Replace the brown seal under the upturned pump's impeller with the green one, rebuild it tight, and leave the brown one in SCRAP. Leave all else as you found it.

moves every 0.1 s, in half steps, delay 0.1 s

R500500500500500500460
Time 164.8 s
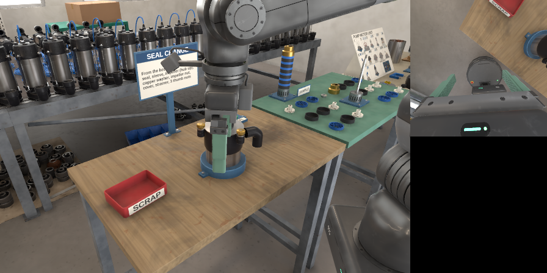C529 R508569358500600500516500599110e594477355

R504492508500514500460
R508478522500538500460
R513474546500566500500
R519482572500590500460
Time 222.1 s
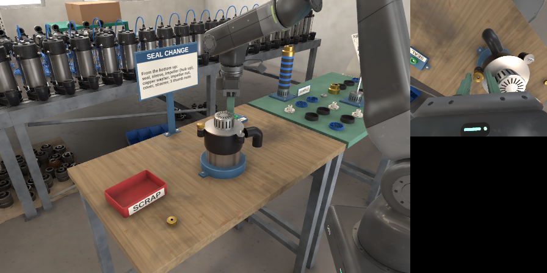C529 R520597456500600499484499401033e565489391

hold
R500498496500500500500
hold
R502498498500500500467
hold
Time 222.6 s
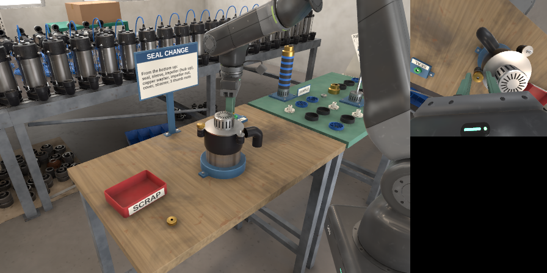C529 R520597456500600500477500403033e565489391

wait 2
R500498496
hold
R500498496500498500500
R500498496500464500500
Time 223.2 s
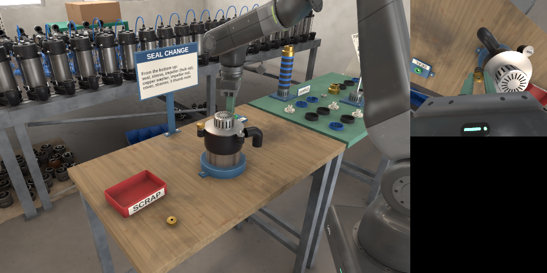C529 R520597456500600500477500403022e565489391

R500498496500418500500
R500498496500390500500
R500498496500382500500
R500498496500380500500
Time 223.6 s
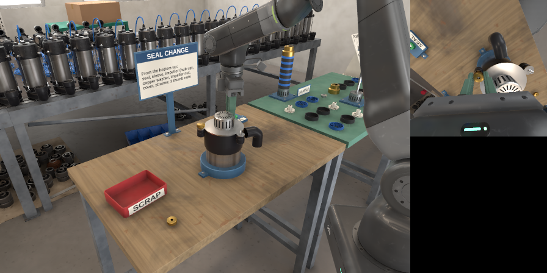C529 R520597456500600500525500403022e565489391

R500498496500380500500
R500498496500382500500
R500498496500382500500
R500498496500380500500
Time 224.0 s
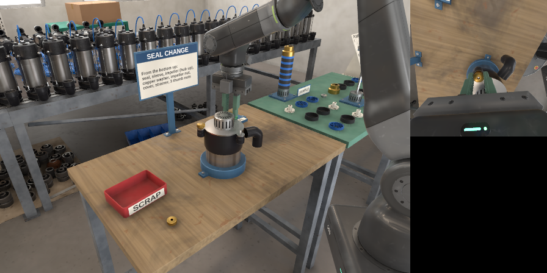C529 R520597456500600500590500457022e565489391

R500498496500380500500
R500498496500380500500
R500498496500380500500
R500498496500380500500
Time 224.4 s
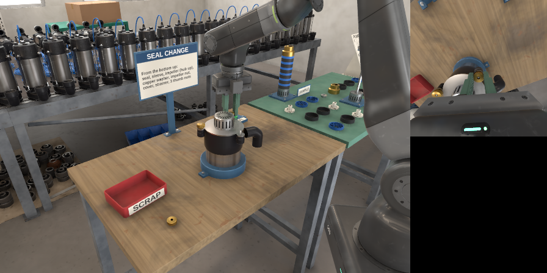C529 R520597456500600500591500542022e565489391

R500498496500380500500
R500498496500380500500
R500498496500382500500
R500498496500382500500
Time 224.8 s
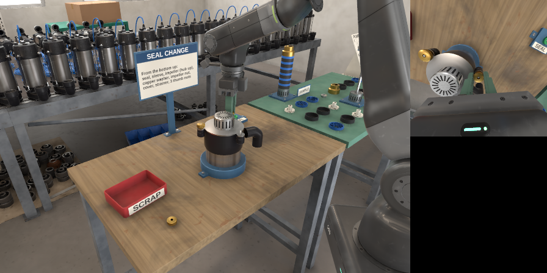C529 R520597456500600500526500597022e565489391

R500498496500380500500
R500498496500380500500
R500498496500380500500
R500498496500380500500
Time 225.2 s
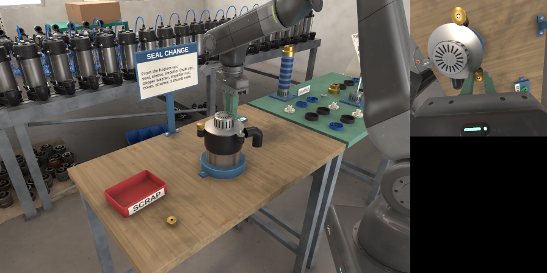C529 R520597456500600500443500582022e565489391

R500498496500380500500
R500498496500380500500
R500498496500382500500
R500498496500416500500
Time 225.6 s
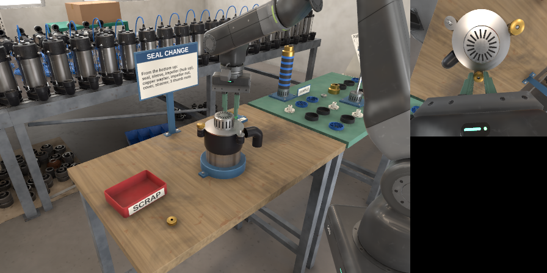C529 R520597456500600500400500509022e565489391

R500498496500462500500
hold
hold
R500498496500500500511
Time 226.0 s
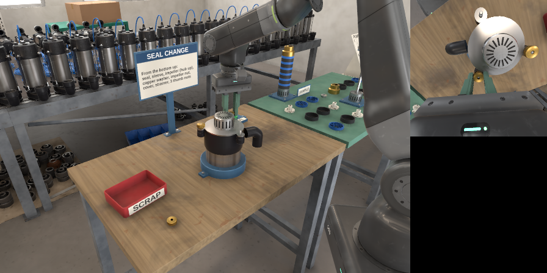C529 R520597456500600500404500472022e565489391

hold
hold
hold
hold
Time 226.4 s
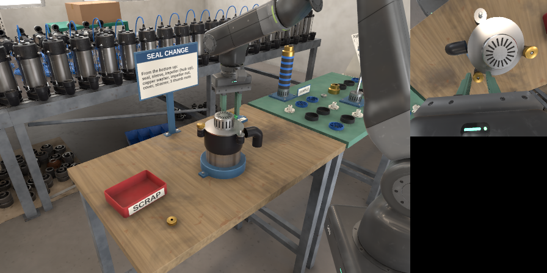C529 R520597456500600500404500472033e565489391

R502498500500534500500
R502498498500582500500
R502498498500610500500
R502498498500616500500
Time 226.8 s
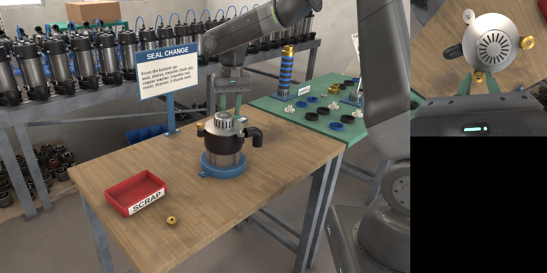C529 R520597456500600500400500500033e565489391

R502498498500618500500
R500498498500618500500
R500498498500618500500
R500500498500618500500
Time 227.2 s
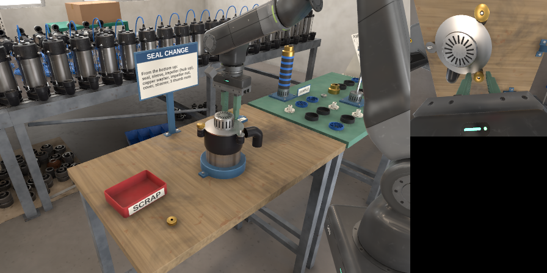C529 R520597456500600499435500576033e565489391

R502500496500618500500
R502498496500618500500
R502496498500618500500
R500498498500618498500
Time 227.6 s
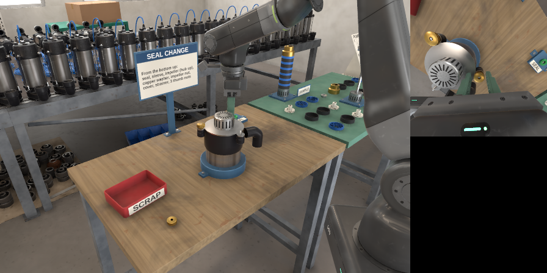C529 R520597456500600500517500599033e565489391

R500498498500618498500
R500498498500618500500
R502498498500618500500
R502500498500618500500
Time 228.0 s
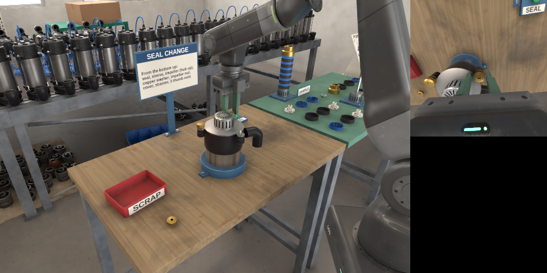C529 R520597456500600500586500551033e565489391

R502500498500616500500
R502498498500616500500
R502498498500618500500
R502498498502618500500
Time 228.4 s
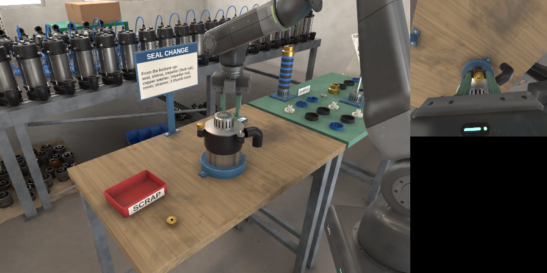C529 R520597456500600499594500467033e565489391

R502498498502618500500
R500498498500618500500
R500498498500618500500
R500498498500616500500
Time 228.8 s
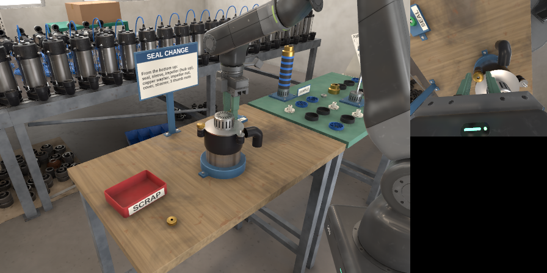C529 R520597456500600500535500406033e565489391

R502498496500584500500
R502498498500538500500
hold
hold
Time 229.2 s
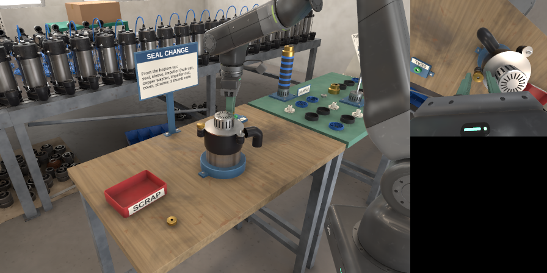C529 R520597456500600499477500403033e565489391

R502500498502498500467
hold
R500498496
hold
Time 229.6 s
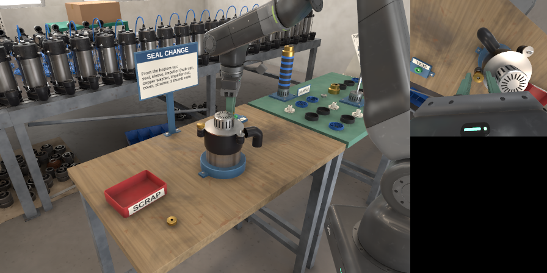C529 R520597456500600500477500403024e565489391

hold
R500498496500466500500
R500498496500418500500
R500498496500390500500
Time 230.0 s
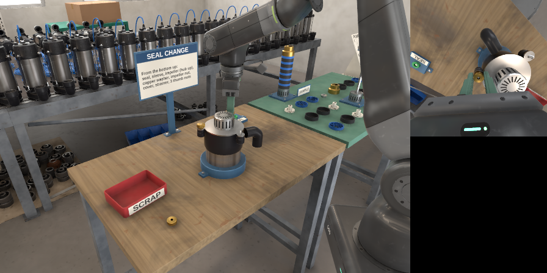C529 R520597456500600500494500400023e565489391

R500498496498382500500
R500498496498380500500
R500498496500380500500
R500498496500380500500
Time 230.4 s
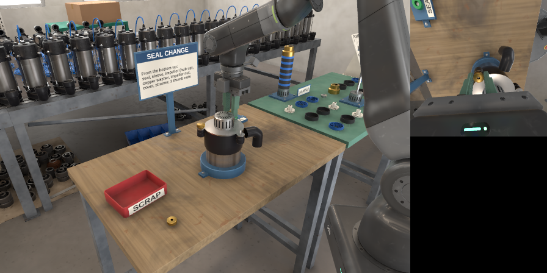C529 R520597456500600500572500430023e565489391

R500496496498380500500
R500498496498380500500
R500498496500380500500
R500498496500382500500
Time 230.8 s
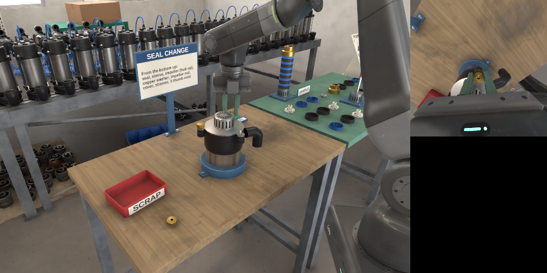C529 R520597456500600500599500511023e565489391

R500498496500382500500
R500498496500380500500
R500498496500380500500
R500496496500380500500
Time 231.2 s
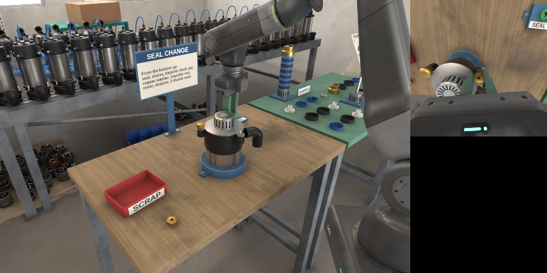C529 R520597456500600500556500583023e565489391

R500496496500380500500
R500496496500380500500
R502498496500380500500
R502498496500380500500
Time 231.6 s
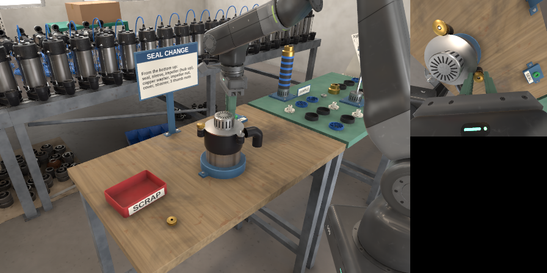C529 R520597456500600500473500596023e565489391

R500498496500380500500
R500496496500380500500
R500496496500382500500
R500498496500382500500
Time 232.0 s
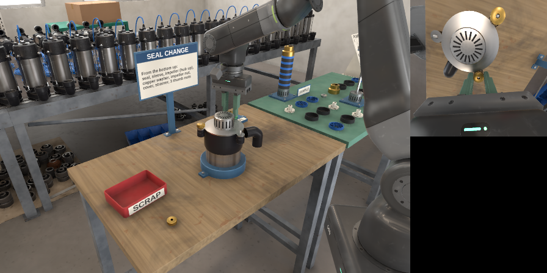C529 R520597456500600500409500541023e565489391

R500498496500382500500
R500498496500414500500
R500498496500460500500
hold
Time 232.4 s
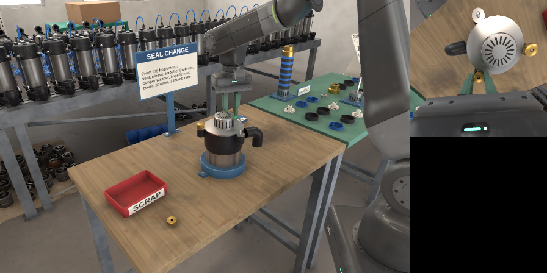C529 R520597456500600500404500473023e565489391

hold
R500498496500500500510
hold
hold
hold
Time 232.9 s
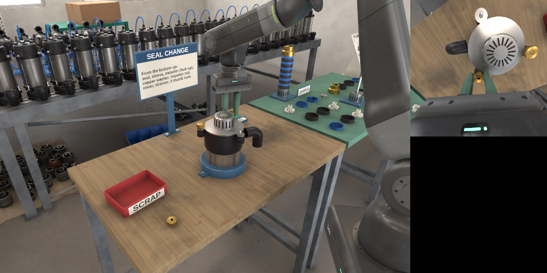C529 R520597456500600500404500471032e565489391

R502498500500502500500
R502498500500534500500
R502498498500580500500
R502498496500610500500
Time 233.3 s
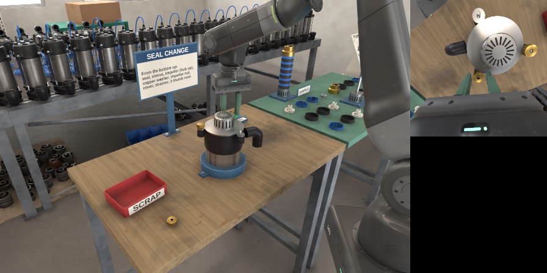C529 R520596456500600500402500481033e565489391

R502498498500618500500
R500498498500618500500
R500498498500618500500
R500498498500618500500
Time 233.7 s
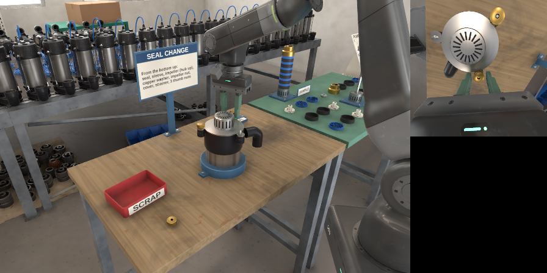C529 R520596456500600499420500560033e565489391

R502498498500618500500
R502498498500618500500
R502498498500618500500
R502498498500618500500
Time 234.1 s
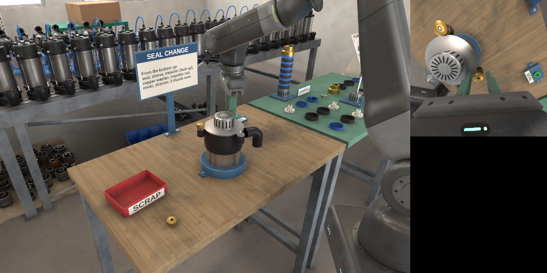C529 R520596456500600500495500600033e565489391

R502498498500618500500
R500498498500618500500
R500498498500618500500
R500500498500618500500
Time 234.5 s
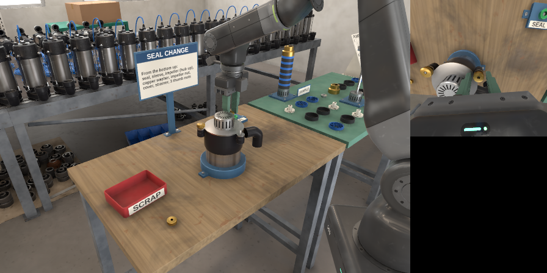C529 R520596456500600500573500568033e565489391

R502500496500618500500
R502498496500616500500
R500496498500616500500
R500498498500618500500
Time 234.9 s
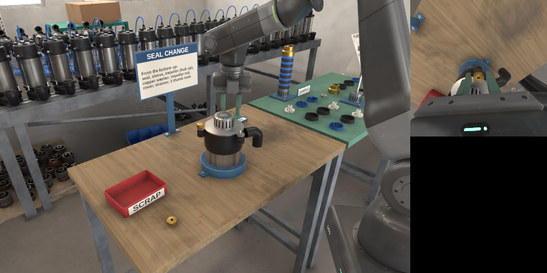C529 R520596456500600500599500488033e565489391

R502500498500618500500
R502498498500618500500
R502498498500618500500
R500498498500618500500
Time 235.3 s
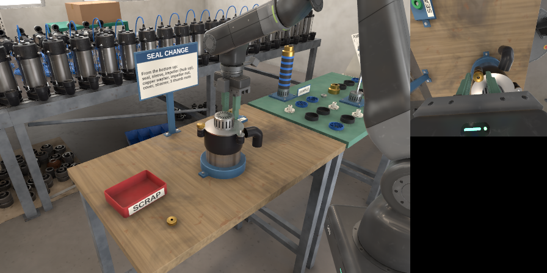C529 R520596456500600500555500416033e565489391

R502498498500616500500
R502498498500584500500
R502498498500538500500
hold
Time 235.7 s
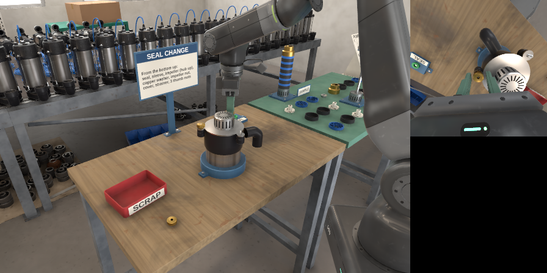C529 R520596456500600500480500402033e565489391

hold
R500500498502498500467
hold
hold
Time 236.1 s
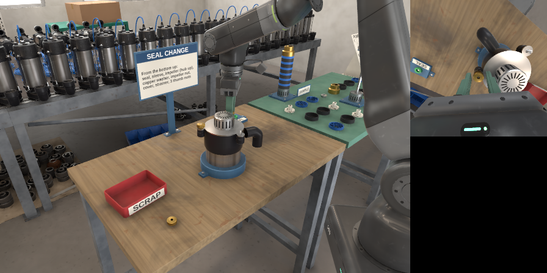C529 R520596456500600500477500403033e565489391

hold
R502498496
hold
hold
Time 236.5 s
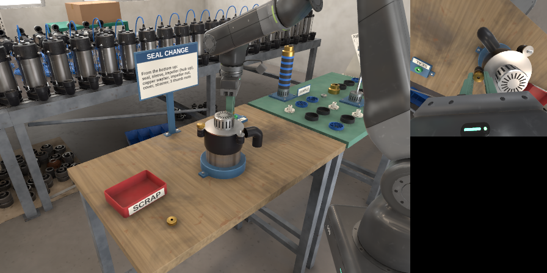C529 R520597456500600500477500403023e565489391

R502498496500466500500
R502496496500418500500
R502496496500390500500
R502496496500382500500
